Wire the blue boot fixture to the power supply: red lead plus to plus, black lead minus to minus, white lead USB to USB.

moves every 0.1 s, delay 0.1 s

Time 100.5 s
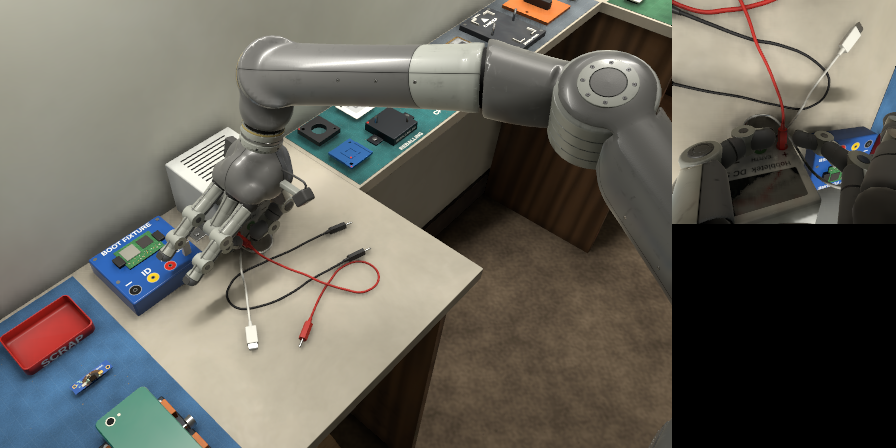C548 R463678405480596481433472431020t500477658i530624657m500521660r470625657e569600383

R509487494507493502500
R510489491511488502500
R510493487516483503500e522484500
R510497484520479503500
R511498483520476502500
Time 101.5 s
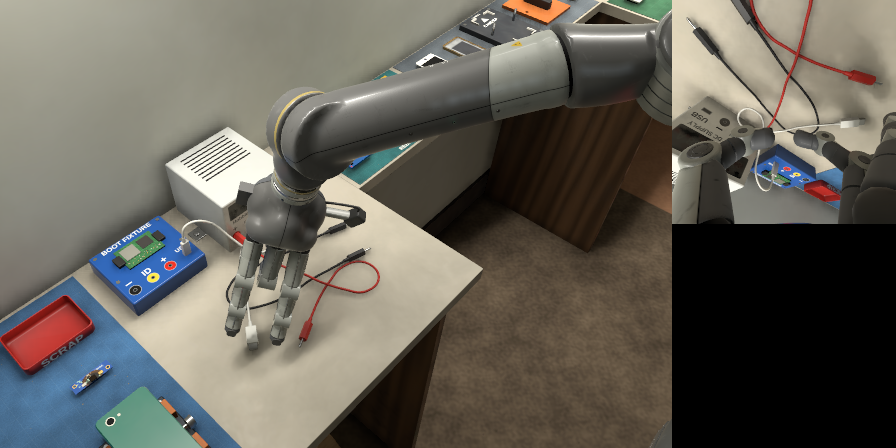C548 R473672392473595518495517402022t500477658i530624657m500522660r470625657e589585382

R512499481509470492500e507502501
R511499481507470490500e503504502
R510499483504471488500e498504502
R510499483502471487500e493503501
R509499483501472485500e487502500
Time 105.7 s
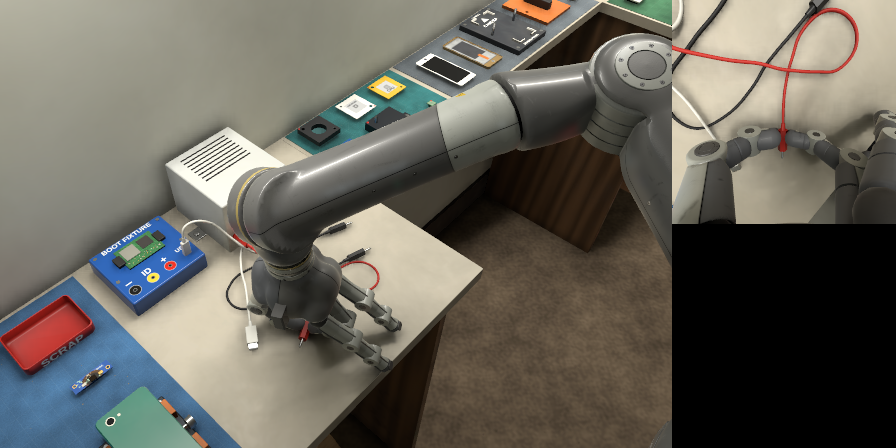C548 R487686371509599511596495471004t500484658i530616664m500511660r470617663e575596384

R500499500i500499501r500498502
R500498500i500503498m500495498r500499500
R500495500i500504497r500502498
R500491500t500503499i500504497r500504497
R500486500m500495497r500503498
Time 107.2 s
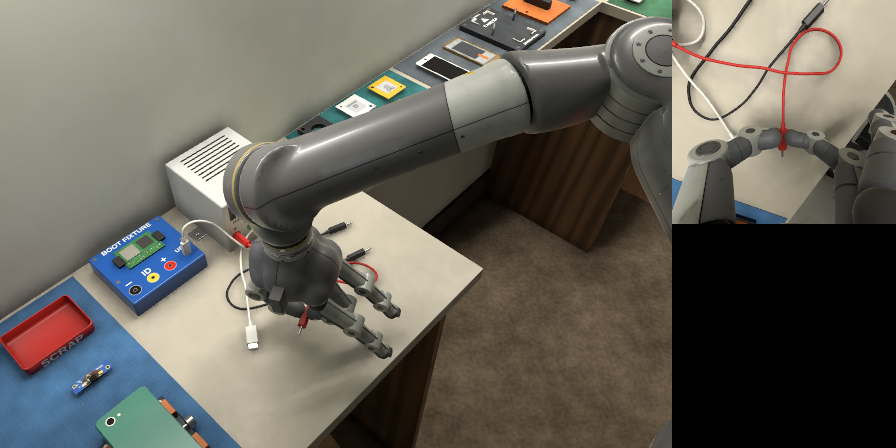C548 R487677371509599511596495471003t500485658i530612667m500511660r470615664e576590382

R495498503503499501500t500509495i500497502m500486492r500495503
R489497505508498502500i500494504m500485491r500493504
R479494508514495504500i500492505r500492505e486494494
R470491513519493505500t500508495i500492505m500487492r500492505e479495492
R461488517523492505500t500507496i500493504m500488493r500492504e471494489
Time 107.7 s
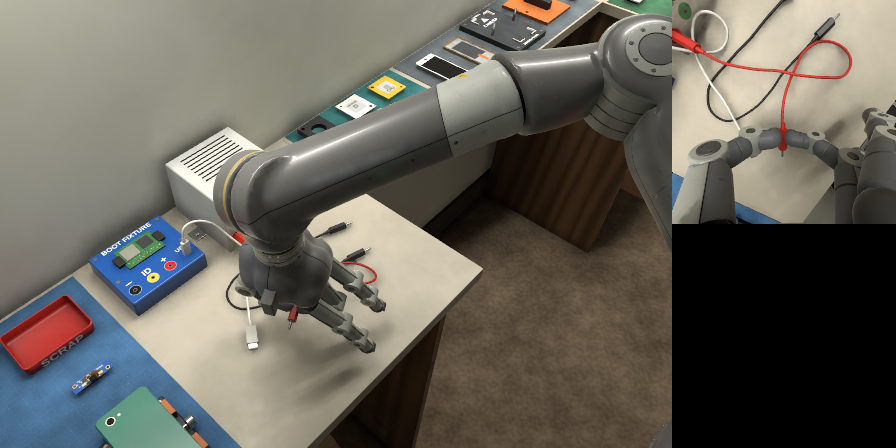C548 R483676373506598519596499473002t500485658i530607670m500511660r470607670e573588381

R455487520526491505500i500494503m500489493r500494503e464495485
R452487521528491503500t500506496m500490494r500495502e458497481
R453488521529492500500t500506497i500496501r500496502e453501477
R454488519531494498500i500496501e449505472
R457490518533495496500i500497501m500491495e447511468
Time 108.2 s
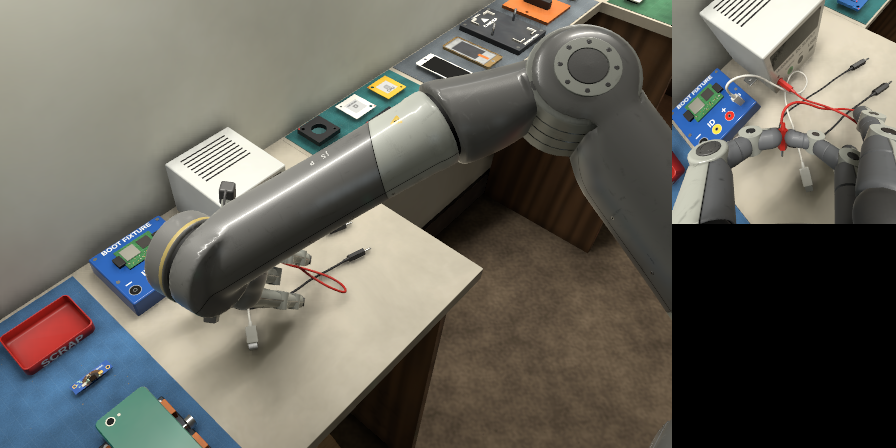C548 R458669386494577564599513494002t500485658i530597675m500511660r470597675e552587372

R462492516533496495500t500505497e449517467
R467494515532498496500e454522468
R475498512527499497500e463526474
R482503509520499497500
R490507507513500498500
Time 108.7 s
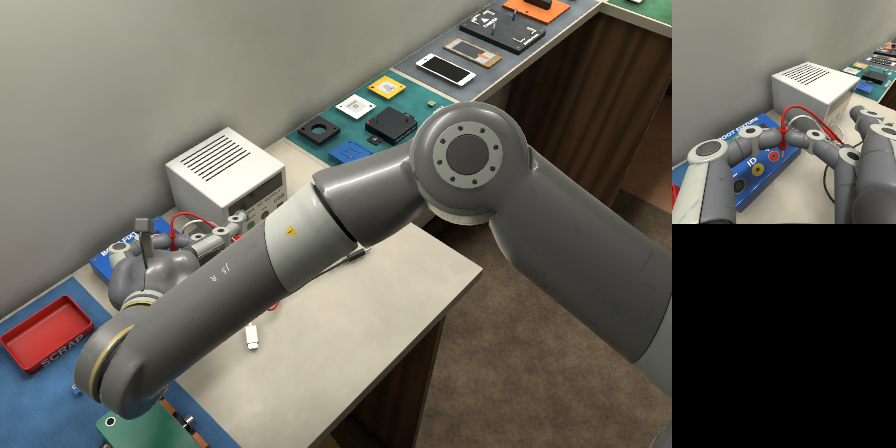C548 R438664395495531595600504504002t500485658i530595676m500511660r470595676e526597355

R496509505507500500500
R499508503
R500505503
R500503501
hold
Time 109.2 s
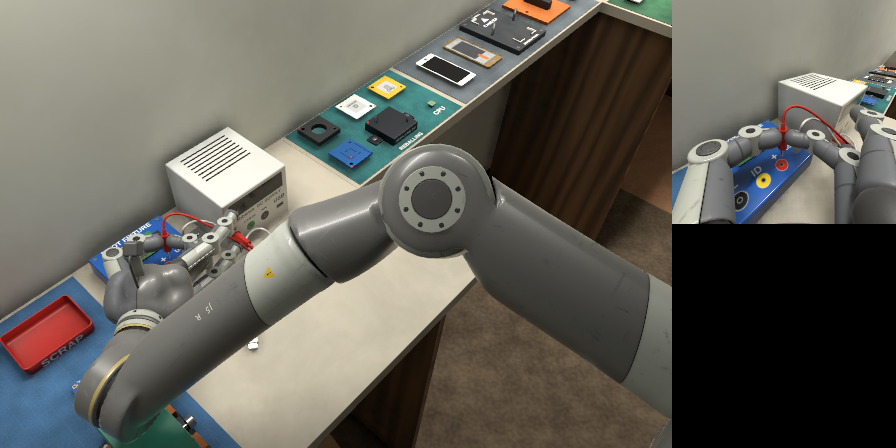C548 R436667397495519598600503505002t500485658i530595676m500511660r470595676e521604352

hold
hold
R500502499499499499500
R500504498
R501504498499499499500
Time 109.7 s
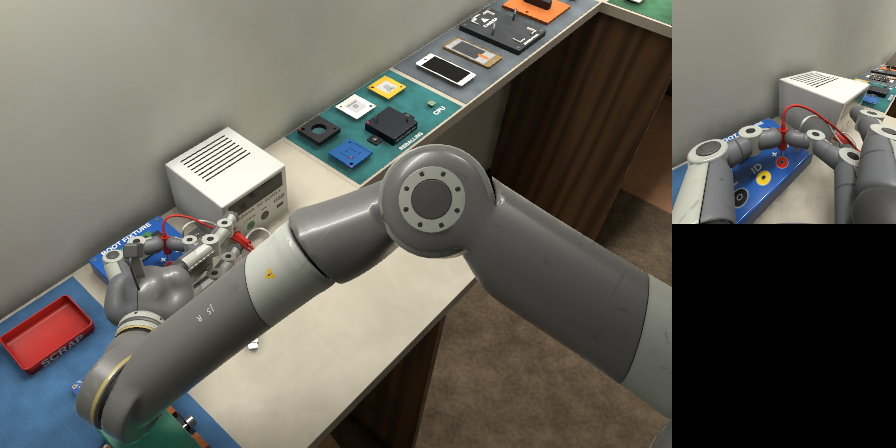C548 R435669397494520598600502506002t500485658i530595676m500511660r470595676e521604352

R500505498
R500505498
R500505498
R500503499
hold
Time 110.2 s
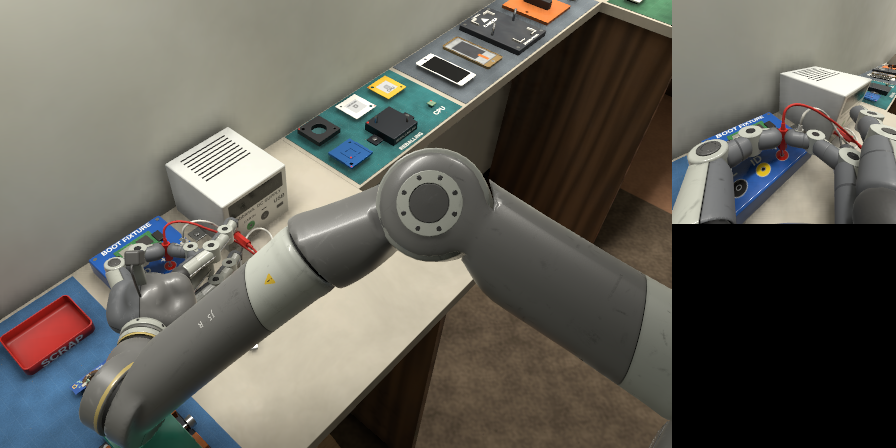C548 R436671396494521598600501506002t500485658i530595676m500511660r470595676e521605352

R500502500
hold
hold
R501502498499500499500
R501502497
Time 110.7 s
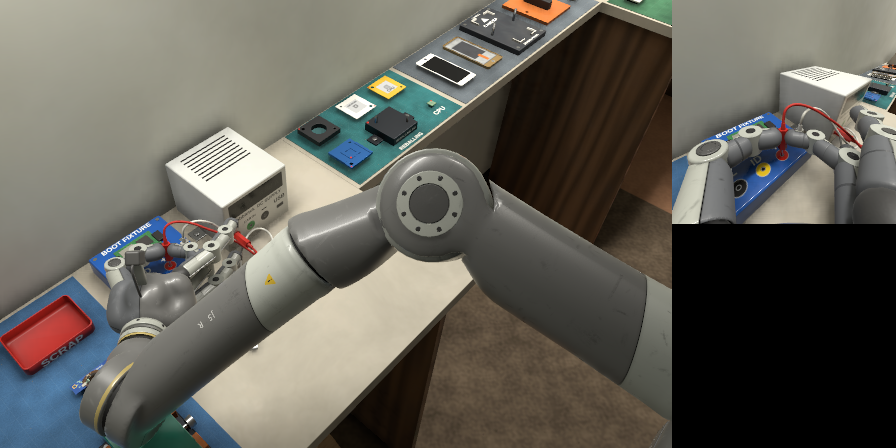C548 R436671396494521598600501506002t500485658i530595676m500511660r470595676e521605352

R500501495498500500500
R500501494498500500500
R501501495498500500500
R500501495
hold
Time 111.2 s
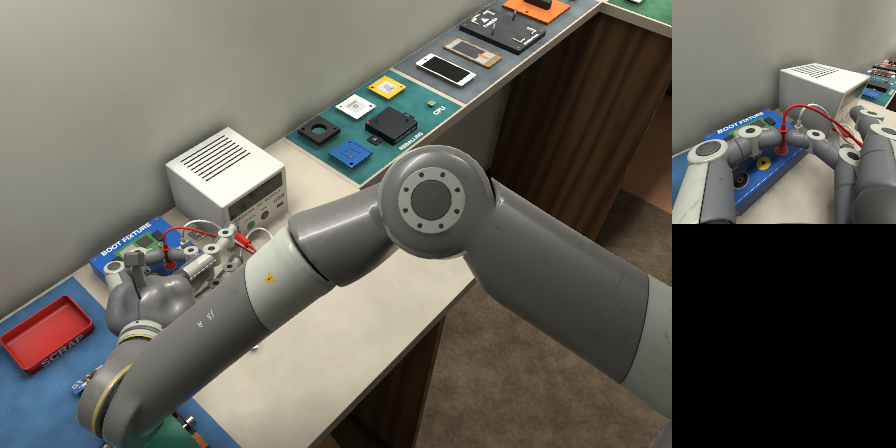C548 R436671394494524597600501506003t500485659i530595676m500511661r470595676e521604352

hold
hold
Rt500508496i500502499m500488493r500502499
Rt500514491i500506497m500479486r500506497
R500502498t500520486i500505498m500470477r500505498
R500503498499500500500i500501500m500469476r500501499
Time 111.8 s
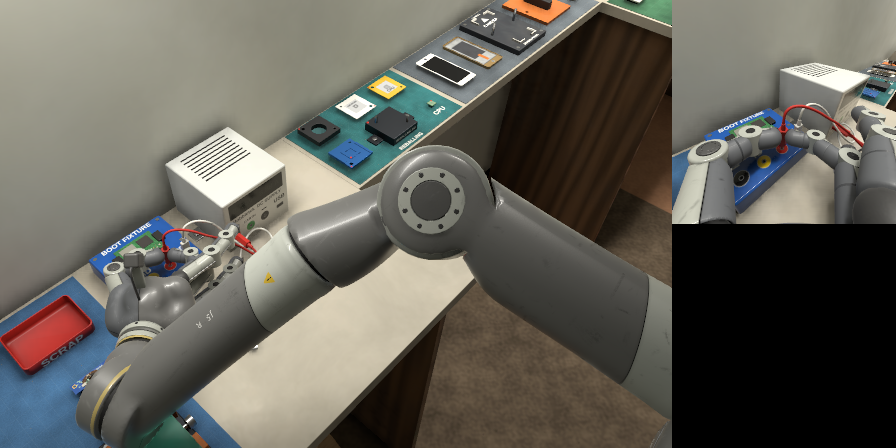C548 R436671394494524597600501506003t500485659i530597675m500511661r470598675e521604352

R500505498t500521485i500498501r500497501
R500507498i500496502m500468475
R500509497r500498501
R500509497e497508500
R500509497e497508500
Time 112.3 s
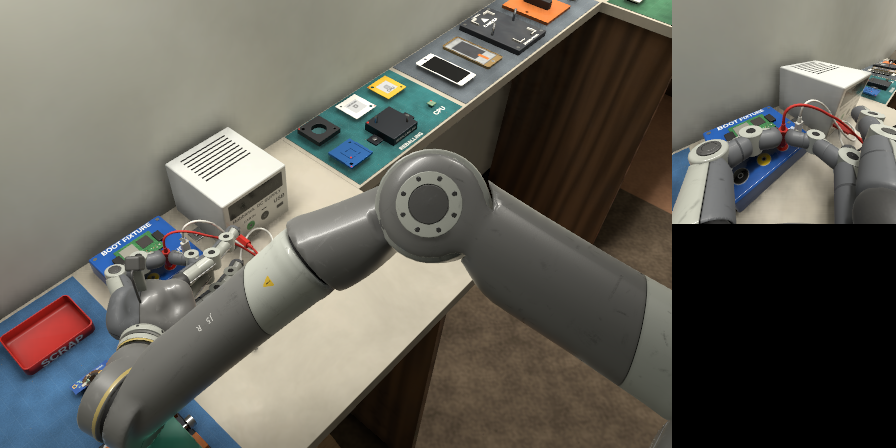C548 R436673394494524597600501506003t500485659i530596676m500511661r470596675e521605351

R500511497e498507500
R500512496498500499500
R500512496
R500512496
hold
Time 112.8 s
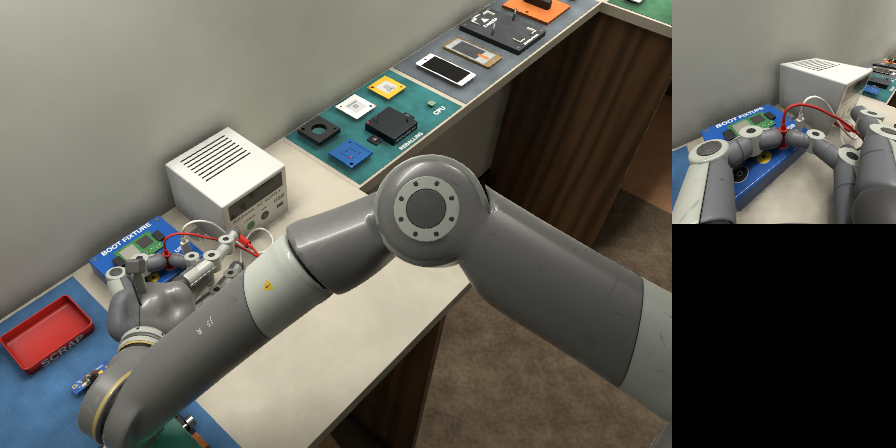C548 R436674394494524597600501506002t500485659i530595676m500511661r470596676e520607352

R500506496
R500503496
R500501496
R500499495t500521485m500468475r500499500
R500498495t500515489i500507497m500476482r500507497
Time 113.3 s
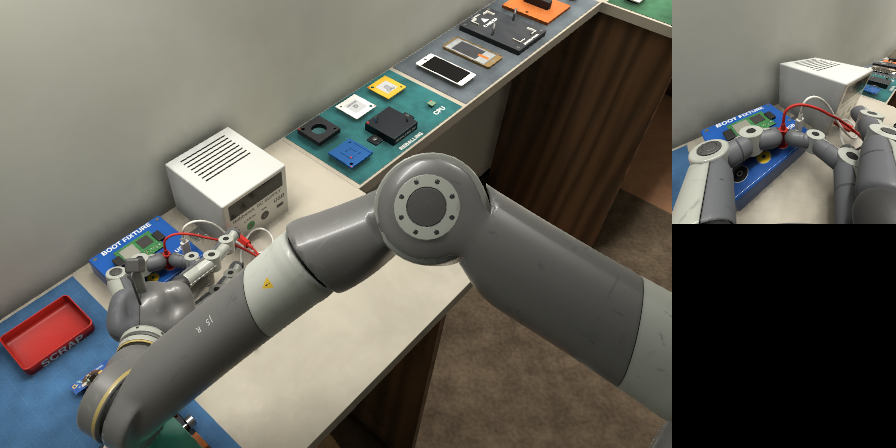C548 R436674394495524597600501506002t500485659i530595676m500511661r470596676e521606352

Rt500503495i500517491m500494493r500520489
Rt500494498i500522487m500508498r500522487
Rt500492499m500510499r500522484
Rt500492499i500512491m500510499
Rt500496500i500507494m500506500
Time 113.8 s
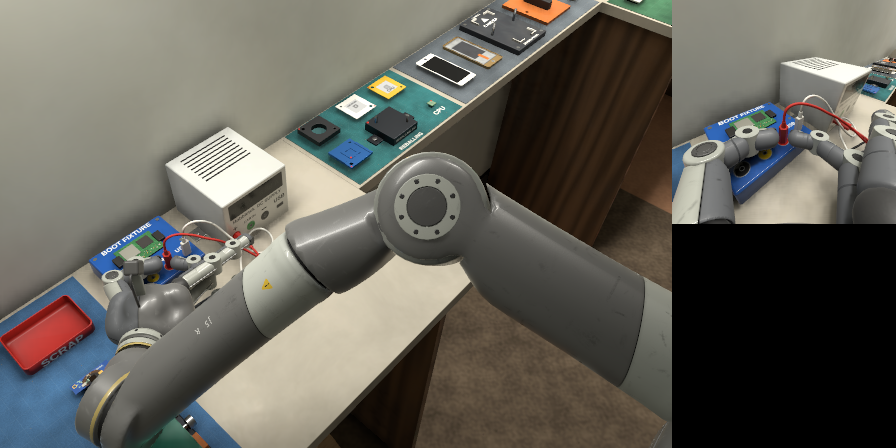C548 R436674392494525597600501506014t500480658i530617664m500517660r470619661e520606351

Ri500506495m500501500
R500500501i500504496
Ri500504496
hold
hold
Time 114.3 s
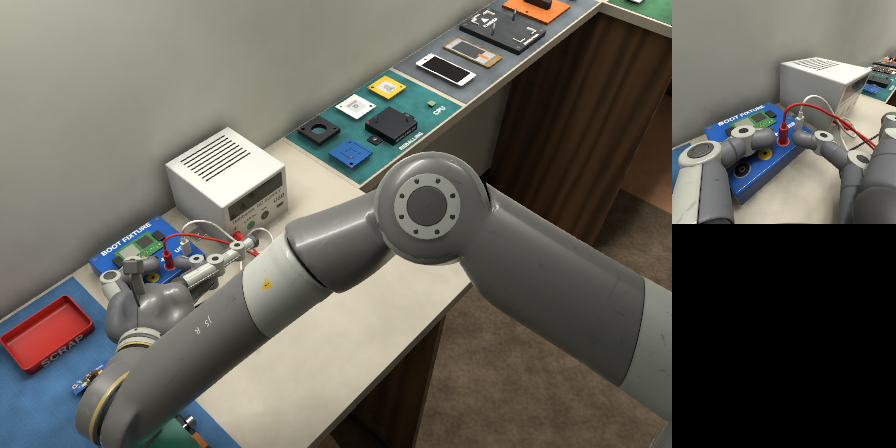C548 R436674393494525597600501506019t500477657i530624658m500520660r470624657e520606351

R500499497t500499500m500502500
R501498494
R503495491498500501500
R506492490495501503500
R511489494490501506500e516481513
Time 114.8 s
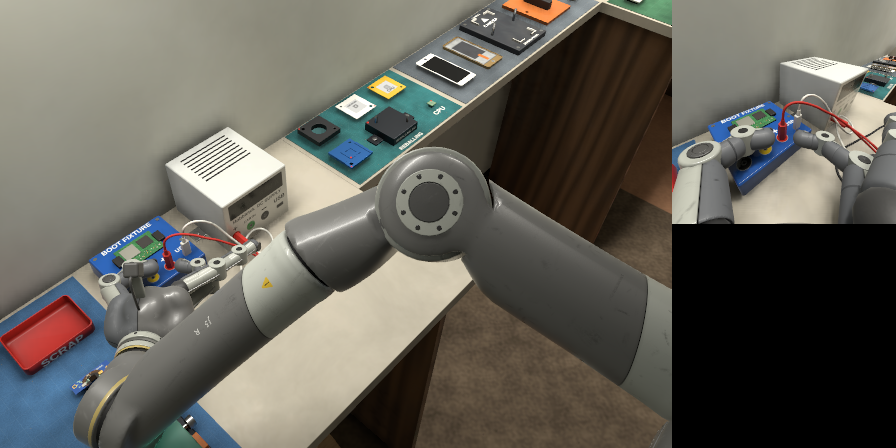C548 R436672390494527596600502506022t500477657i530625657m500522660r470624657e521604351

R517486500484502509500e528475523
R525483509477504512500e543469532
R530482515473505514500e556470538
R534484519472508515500e563477538
R536487521471510515500e565485535
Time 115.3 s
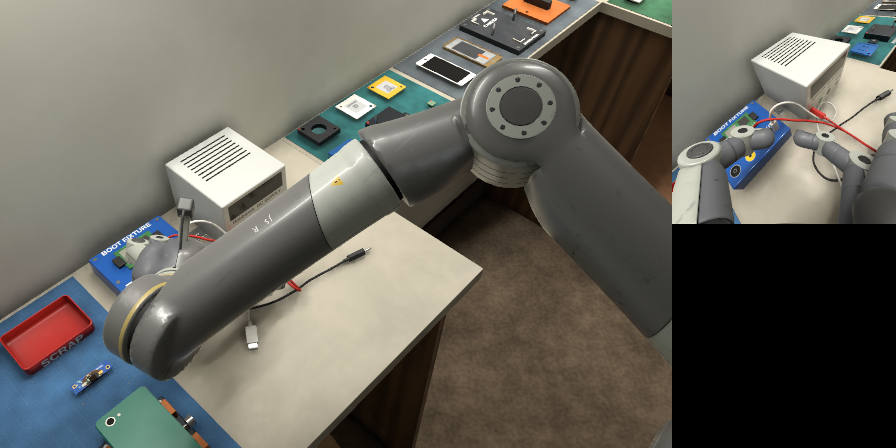C548 R449665392491559580597523494022t500477657i530625657m500522660r470624657e539590364

R538490522472513515500e565492531
R542492524473515513500e563497526
R544496525474518511500e559502521
R545500526474520509500e553507517
R544505527474521507500e545510513
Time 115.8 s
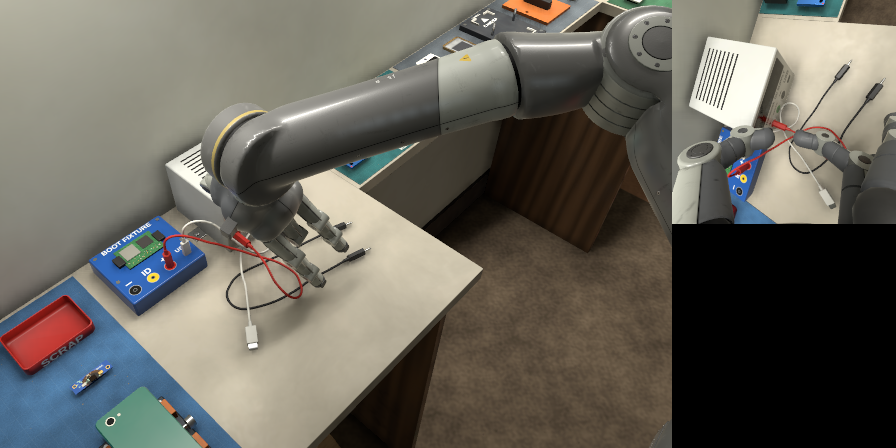C548 R471661404489588546581534453022t500477657i530625656m500522660r470624657e573586380

R543509527474521504500e536514511
R540514524474520501500e526516509
R537517522475519499500e516516507
R529519518480515498500e507517506
R520517513485510498500e502516505
